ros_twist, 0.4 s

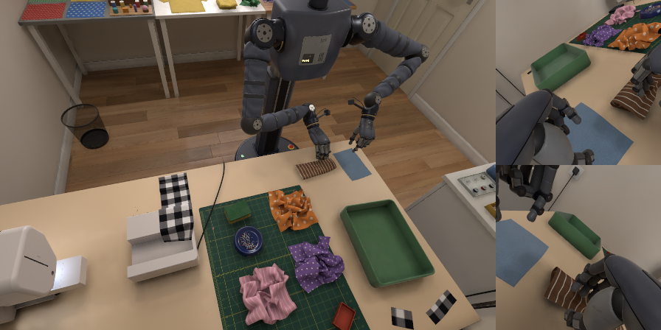R 381 37 785, 42 5 -91, 90 10 42, 26, tips 15 26 124, 21 67 125, 4 67 125, -12 68 122, -27 69 109. L 395 182 828, 11 -24 -96, -94 30 -18, 25, tips 15 -19 124, 15 -75 125, 6 -43 74, -10 -40 66, -22 -39 60. Base. Camera 954 -574 1677, -54 23 -81, 28 96 8

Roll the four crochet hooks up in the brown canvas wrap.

right_twist: {linear: {x: 0.007, y: 0.002, z: -0.027}, angular: {x: 0.00, y: 0.00, z: 0.00}}
right_gripper: {position: 0.026}
right_thumb: {thumb_x: 0.000, thumb_y: 0.000, thumb_z: 0.000}
right_index: {index_x: 0.000, index_y: 0.000, index_z: 0.000}
right_middle: {middle_x: 0.000, middle_y: 0.000, middle_z: 0.000}
right_ring: {ring_x: 0.000, ring_y: 0.000, ring_z: 0.000}
right_little: {little_x: 0.000, little_y: 0.000, little_z: 0.000}
left_twist: {linear: {x: 0.000, y: 0.000, z: 0.000}, angular: {x: 0.00, y: 0.00, z: 0.00}}
left_gripper: {position: 0.025}
left_thumb: {thumb_x: 0.000, thumb_y: 0.000, thumb_z: 0.000}
left_index: {index_x: 0.000, index_y: 0.000, index_z: 0.000}
left_middle: {middle_x: 0.000, middle_y: 0.000, middle_z: 0.000}
left_ring: {ring_x: 0.000, ring_y: 0.000, ring_z: 0.000}
left_little: {little_x: 0.000, little_y: 0.000, little_z: 0.000}
cmd_vel: {linear: {x: 0.000, y: 0.000}, angular: {z: 0.000}}
